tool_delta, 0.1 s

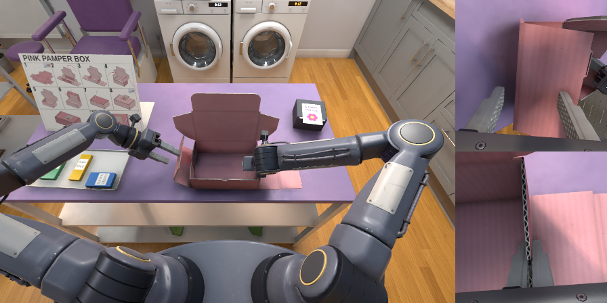R 108 675 406, 1 90 44, 100 0 -1, 2. L -193 597 398, 72 70 -1, 70 -72 0, 60. Base. Head 0 55. Camera 693, 0 82 57, 100 0 0

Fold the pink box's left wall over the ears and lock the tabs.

R497499509500499499498 L501518520498501499500 B500500500 E501499
